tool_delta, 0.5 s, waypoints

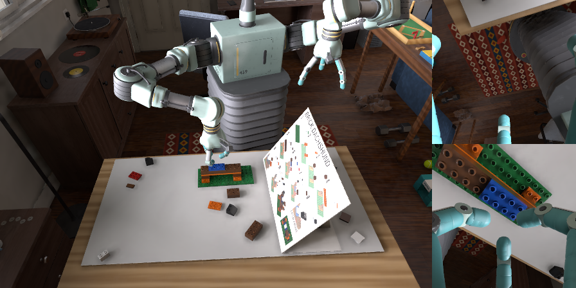R -48 789 760, 0 100 0, -98 0 -18, 32, tips 0 -25 133, 21 12 133, -21 12 133. L 358 553 924, 0 100 0, -96 0 -26, 142, tips 0 82 147, 71 -41 147, -71 -41 147. Base. Camera 906, -4 68 73, 100 5 0

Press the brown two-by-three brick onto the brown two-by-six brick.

R531488497499500587537t500483513i517509513m483510513 L500500500 B500500500
